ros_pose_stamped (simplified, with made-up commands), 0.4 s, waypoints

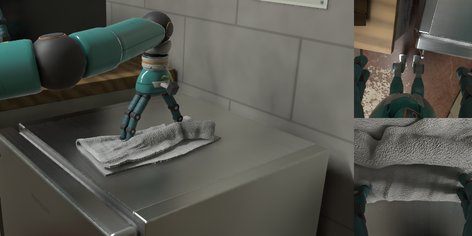R 660 -338 870, -1 0 -100, -99 15 1, 126, tips 0 -75 145, 12 74 146, -12 75 146. L 438 -27 1057, 0 0 -100, 0 -100 0, 126, tips 0 75 145, 12 -74 147, -12 -74 147. Camera -43 -1039 1256, 70 63 -34, 68 -74 3
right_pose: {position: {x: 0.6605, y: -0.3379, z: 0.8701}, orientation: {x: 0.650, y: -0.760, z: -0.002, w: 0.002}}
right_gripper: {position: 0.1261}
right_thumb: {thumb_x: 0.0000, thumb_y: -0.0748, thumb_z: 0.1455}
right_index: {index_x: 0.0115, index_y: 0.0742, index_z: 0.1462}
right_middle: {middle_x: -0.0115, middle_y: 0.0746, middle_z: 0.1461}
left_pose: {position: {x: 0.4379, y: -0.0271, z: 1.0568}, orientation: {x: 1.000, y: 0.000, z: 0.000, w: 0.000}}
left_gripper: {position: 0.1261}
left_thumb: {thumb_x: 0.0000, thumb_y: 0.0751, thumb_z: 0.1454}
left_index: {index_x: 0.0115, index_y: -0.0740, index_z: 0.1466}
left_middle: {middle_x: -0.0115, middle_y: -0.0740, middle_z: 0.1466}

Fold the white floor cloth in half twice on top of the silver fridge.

right_pose: {position: {x: 0.6640, y: -0.3239, z: 0.8674}, orientation: {x: 0.577, y: -0.817, z: -0.005, w: 0.000}}
right_gripper: {position: 0.1256}
right_thumb: {thumb_x: 0.0000, thumb_y: -0.0720, thumb_z: 0.1472}
right_index: {index_x: 0.0115, index_y: 0.0712, index_z: 0.1471}
right_middle: {middle_x: -0.0115, middle_y: 0.0715, middle_z: 0.1473}
left_pose: {position: {x: 0.4383, y: -0.0274, z: 1.0566}, orientation: {x: 1.000, y: 0.000, z: 0.000, w: 0.000}}
